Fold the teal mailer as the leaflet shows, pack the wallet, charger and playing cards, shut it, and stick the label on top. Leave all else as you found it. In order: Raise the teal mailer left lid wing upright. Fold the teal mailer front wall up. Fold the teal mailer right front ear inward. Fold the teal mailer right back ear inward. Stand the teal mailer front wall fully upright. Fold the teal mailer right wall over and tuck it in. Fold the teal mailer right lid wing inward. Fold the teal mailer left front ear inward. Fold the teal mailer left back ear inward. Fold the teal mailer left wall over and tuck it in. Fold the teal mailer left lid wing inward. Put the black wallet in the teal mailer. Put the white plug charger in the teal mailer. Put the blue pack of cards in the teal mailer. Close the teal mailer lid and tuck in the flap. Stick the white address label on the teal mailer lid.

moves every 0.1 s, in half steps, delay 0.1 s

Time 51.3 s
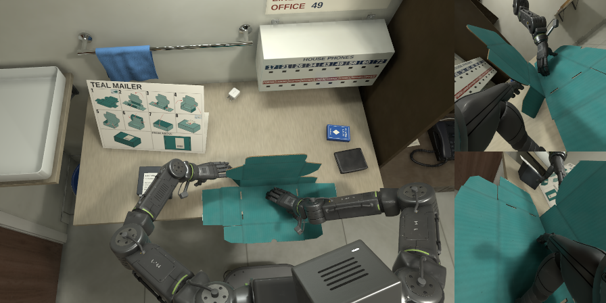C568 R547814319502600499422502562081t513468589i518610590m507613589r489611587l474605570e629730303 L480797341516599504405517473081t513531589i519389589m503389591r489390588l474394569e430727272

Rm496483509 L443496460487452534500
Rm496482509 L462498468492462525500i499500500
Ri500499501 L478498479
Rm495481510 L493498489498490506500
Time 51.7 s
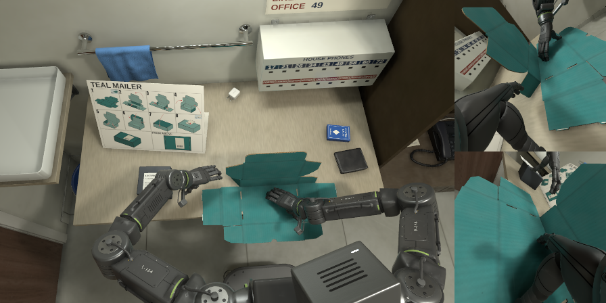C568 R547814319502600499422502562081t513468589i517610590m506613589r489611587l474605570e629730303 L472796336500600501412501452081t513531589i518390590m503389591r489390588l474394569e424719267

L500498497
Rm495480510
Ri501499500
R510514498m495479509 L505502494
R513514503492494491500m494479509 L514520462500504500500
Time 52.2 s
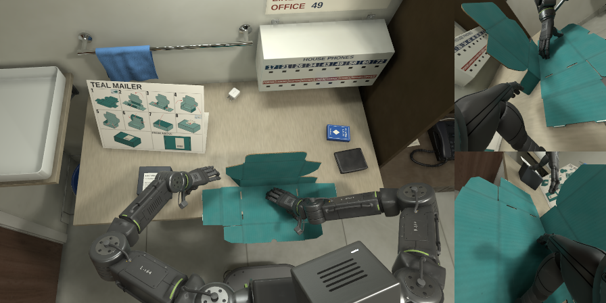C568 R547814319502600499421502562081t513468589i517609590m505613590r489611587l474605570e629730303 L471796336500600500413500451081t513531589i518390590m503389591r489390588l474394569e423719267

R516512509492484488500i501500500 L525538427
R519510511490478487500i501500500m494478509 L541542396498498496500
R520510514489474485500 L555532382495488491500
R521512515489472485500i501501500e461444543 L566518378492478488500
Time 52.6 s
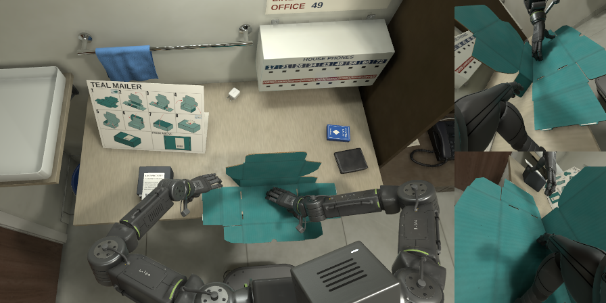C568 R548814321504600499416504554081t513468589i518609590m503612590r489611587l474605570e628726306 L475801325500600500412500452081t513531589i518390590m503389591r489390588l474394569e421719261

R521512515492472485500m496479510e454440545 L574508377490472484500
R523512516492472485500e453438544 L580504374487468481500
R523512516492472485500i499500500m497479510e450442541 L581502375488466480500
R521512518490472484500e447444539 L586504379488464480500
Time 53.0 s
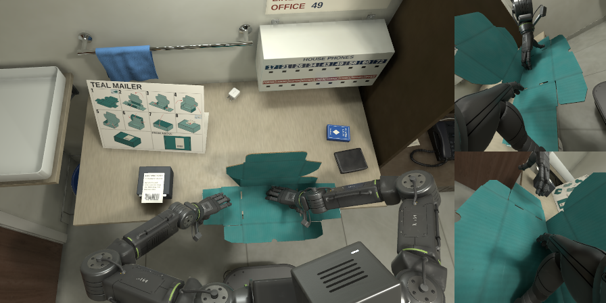C568 R549813323507600498409507540081t513468589i518610590m502611590r489611587l474605570e624718311 L485803306508600495421504439081t513531589i518390590m503389591r489390588l474394569e419719253

R520512517491472482500e445450535 L589506384490462478500
R518512513m498478510e450460529 L596510392492460478500
Rm499478510 L598516399494456476500
R514514502495498488500 L601520405495454475500
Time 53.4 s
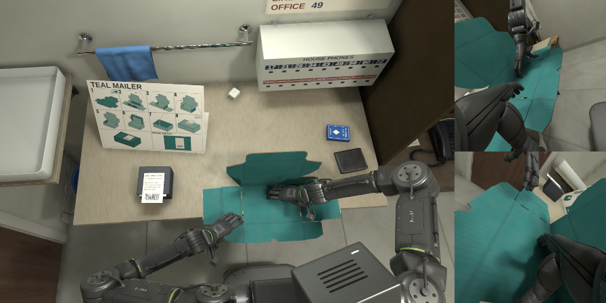C568 R551812326510599498404510526081t513468589i517610590m502611590r489611587l474605570e620713315 L501805287522597493437509423081t513531589i518390590m503389591r489390588l474394569e420728240

L602522406495452475500
R511516496 L601526407496452476500
L601532410498452477500
Rm499478510 L604546420500452479500
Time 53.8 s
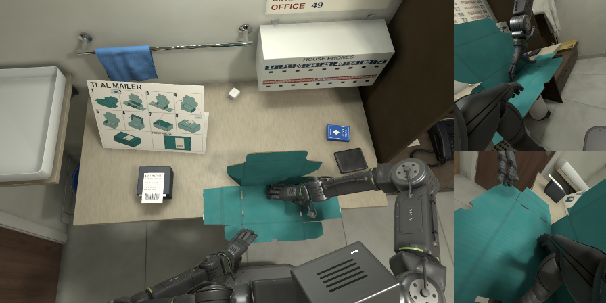C568 R551812326510599498404511525081t513468589i517610590m502611590r489611587l474605570e620712315 L515808275535594497456514411081t513531589i518390590m503389591r489390588l474394569e431742220

L602560434501456480500
Rm500478510 L576570462500468484500
L546568492
L518548528
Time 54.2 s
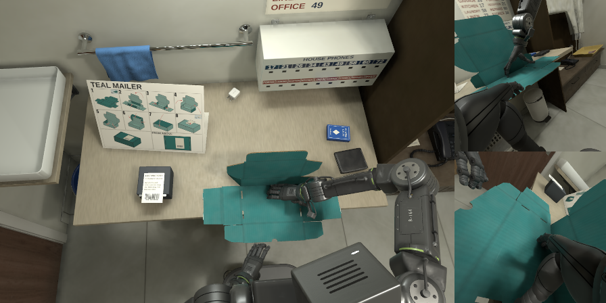C568 R552812326511599498404511525081t513468589i517610590m502612591r489611587l474605570e620712315 L530818266545589506479517404081t513531589i518390590m503389591r489390588l474394569e451752200

L504520551500498500500
Rm501477510 L499480548
L499450533
Rm503479509 L500430528r500498499
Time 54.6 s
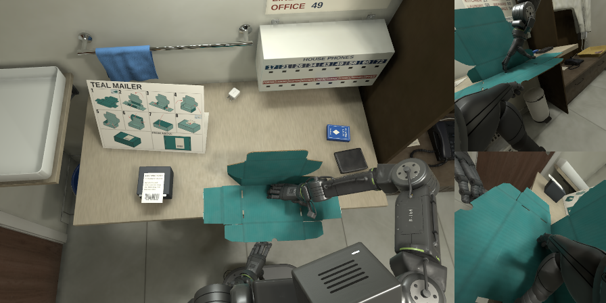C568 R552812326511599498404511526081t513468589i517610590m499610591r488611588l474605570e620712315 L531818271545589507480518404081t513531589i518390590m504393592r489391589l474395571e452754205

Rm504479508 L500424534m499496498r500497498
Rm504480508 L500426547496502502500m499495498r500496497
Rm505480508 L498432558493502502500m499494497l500498498
L497446568490502502500m499494497r500496496e465508591
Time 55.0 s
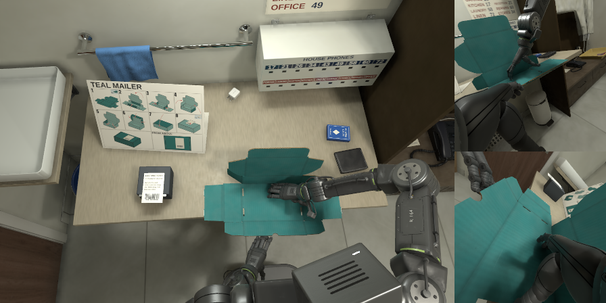C568 R552812327511599499404511527081t513468589i517610590m498609591r488611588l474605570e620712315 L531809276544589507480517403081t513531589i518390590m504392592r490391589l474395570e447754211

Rm506481508 L497460576487502503500r500496497
Rm507481508 L496474583486502504500r500497497
L496486583485502503500m498497498l500500499
Rm507482508 L497494563487500503500
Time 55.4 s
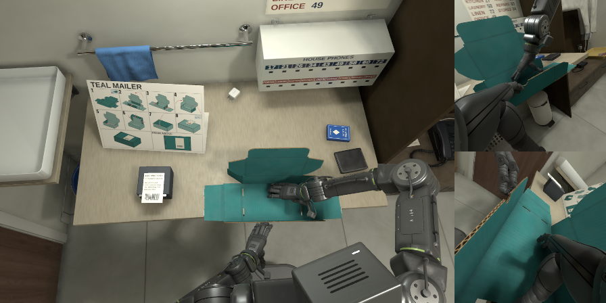C568 R552812327511599499404511527081t513468589i517610590m499609591r489611588l474605570e620712315 L530803287543590502480512403081t513531589i518390590m504387590r490389587l474395570e444756225

Rm508482508 L497494534490500502500m499500500r498497498
L500482494490500502500m500502501r498496498
Rm508482508 L501466464486500504500
Rm509483508 L502452454484500507500m500502501r497495497
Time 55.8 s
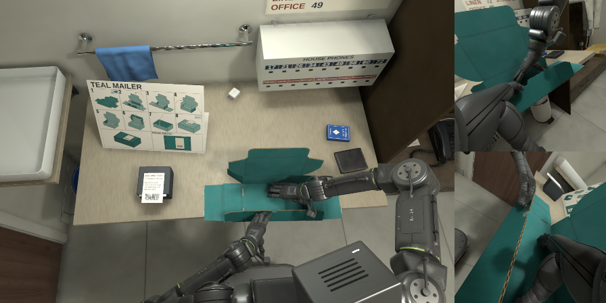C568 R552812327510599498404510527081t513468589i517610590m501609591r489611587l474605570e621712315 L530801292542590497480506402081t513531589i518390590m503387590r491391588l475396572e443756229

L501446462483500511500r498495497
Rm509483508 L494456485487498525500
R506518487 L488472508492498538500
Rm509483508 L484488523497496547500r500499499
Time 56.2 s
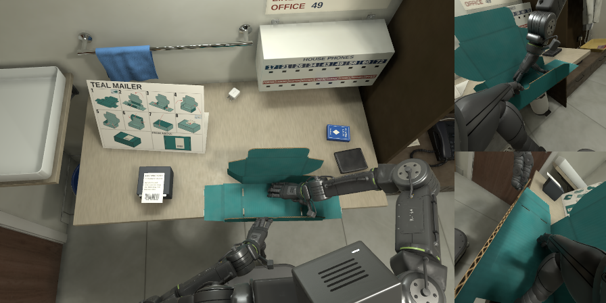C568 R552812327511599498404511528081t513468589i517610590m503609591r489611587l474605570e621712314 L529794287536593490481496402081t513531589i518390590m503389591r489386586l475396572e444757231

L481500531500496547500r501503502
Rm507484508 L485522540499496536500
L490542543
L495540535
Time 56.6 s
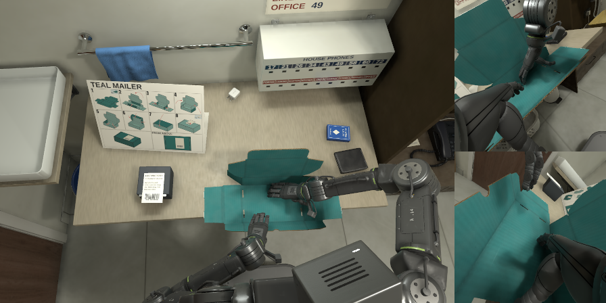C568 R552812327510599498404510527081t513468589i517610590m506609591r489611587l474605570e621712314 L526796292514598489485491402081t513531589i518390590m503389591r489388587l475396572e451762237

Rm504485507
L498512509
Rm504486507 L499504502
Rm503487508
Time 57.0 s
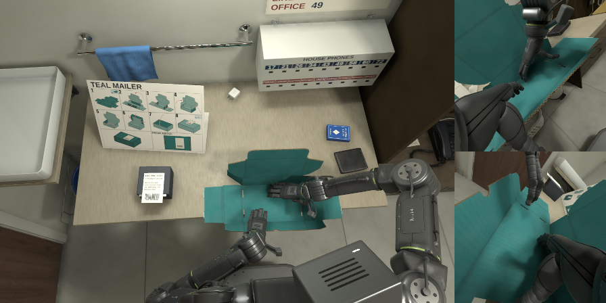C568 R552812327510599498404510527081t513468589i517610590m506609591r489611587l474605570e621712314 L526800295512599489485491402081t513531589i518390590m503389591r489389588l475396572e452762238

hold
Rm503487508
Rm503487508
Rm502487508
L499502502
hold
Rm502488508
hold
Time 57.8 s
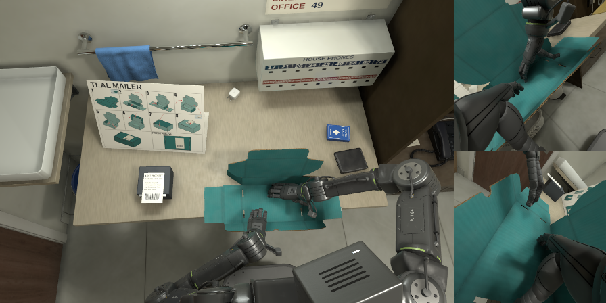C568 R552812327510599498404510527081t513468589i517610590m504610591r489611587l474605570e621712314 L525800295512599489485491402081t513531589i518390590m503389591r489389588l475396572e451762238

hold
L503520505503502500500
Rm502488507 L507540511504504498500
L507560516506504500500
Rm501489507 L503564521506504500500
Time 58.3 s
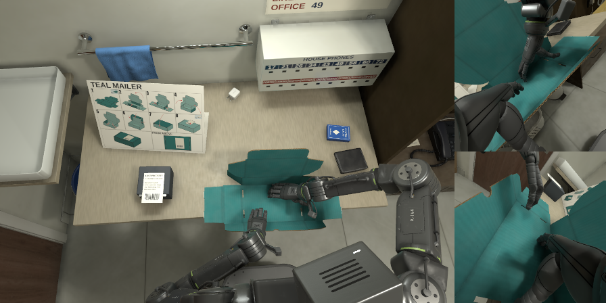C568 R552812327510599498404510527081t513468589i517610590m504610591r489611587l474605570e621712314 L526804297512599490484492402081t513531589i518390590m503389591r489389588l475396572e452762238

L499550536506502500500
L497530550
L497514566
Rm502490507 L497508568500500500500
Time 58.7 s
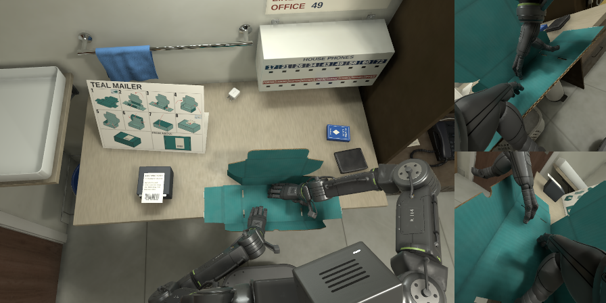C568 R552812327510599498404510527081t513468589i517610590m503610591r489611587l474605570e621712314 L526811302512599492483495402081t513531589i518390590m503389591r489389588l475396572e454763241

L499512548494500500500
L496522523487500503500
L499528502483500501500
L500524487482500503500
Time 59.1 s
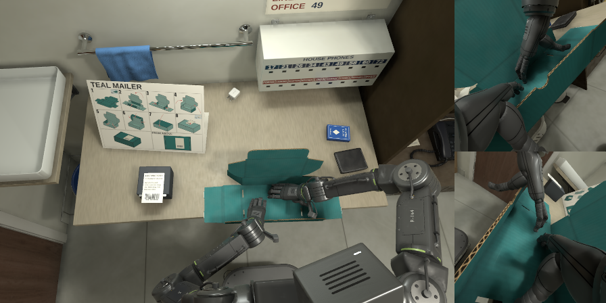C568 R552812326510599498404510527081t513468589i517610590m503610591r489611587l474605570e621712314 L526812308512599490483492402081t513531589i518390590m503389590r489389588l475396571e456764245

L500522484
L499522489487500503500m501504504
Lm501507506r500503502
Lr500504503
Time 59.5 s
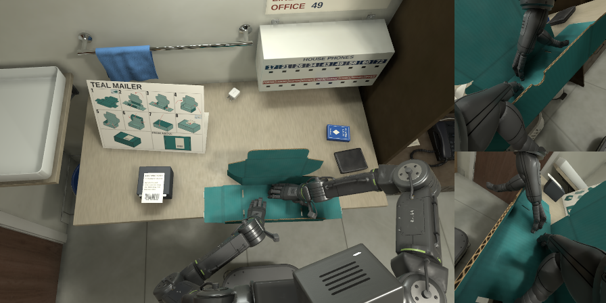C568 R552812326510599498404510527081t513468589i517610590m503610591r489611587l474605570e621712315 L526813307511599487483489402081t513531589i518389589m503383585r489386585l475396571e456764245

Rm503490506 Lm501510508r500505504
Li499502501m501511509
R504510495m504490506 Lm501512510r500506504
R511476493e495466509 Lm501514511r500506504
